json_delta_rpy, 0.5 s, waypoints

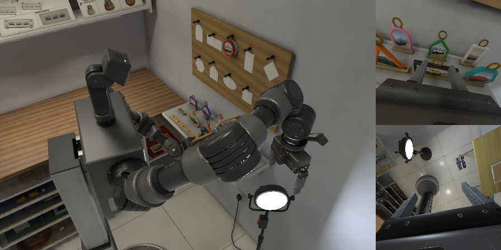R 502 -381 519, 0 0 -100, 0 -100 0, 110. L 621 248 85, 92 20 -34, 21 -98 0, 52. Base. Camera 29 -828 1209, 27 72 -63, 93 -37 -3

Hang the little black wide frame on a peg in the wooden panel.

{"right": {"position": {"x": 0.2, "y": 0.2, "z": 0.1}}, "left": {"position": {"x": 31.5, "y": 6.7, "z": -9.8}, "grip": 0.36}}
